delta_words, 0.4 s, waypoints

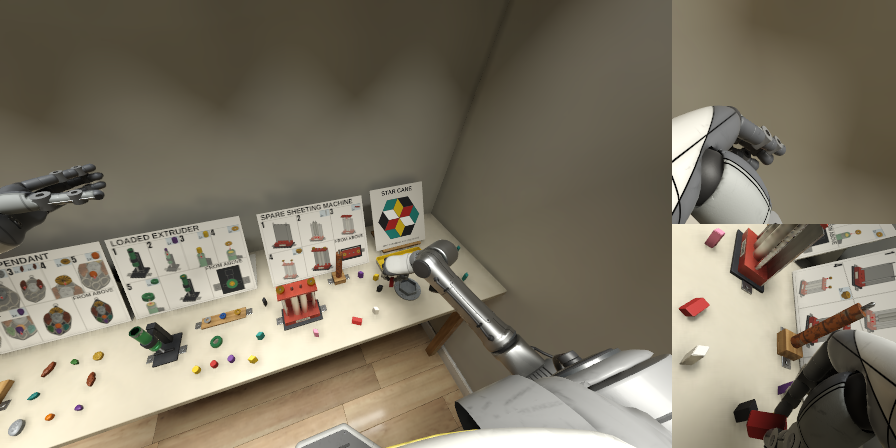R 205 694 470, 10 96 26, -98 4 22, 2, tips 17 38 134, 17 65 135, 7 47 72, -11 45 64. L -439 213 347, 72 1 69, 69 -12 -72, 104, tips 9 10 133, 25 -112 135, 7 -113 135, -11 -113 131. Base. Camera 799, 0 67 74, 100 0 0

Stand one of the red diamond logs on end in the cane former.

R right 48 down 1 away 15 tipaway 16 ccw 7 tipright 1 close 2t500504499i500497499m500500500r500499501 L right 0 B500500500
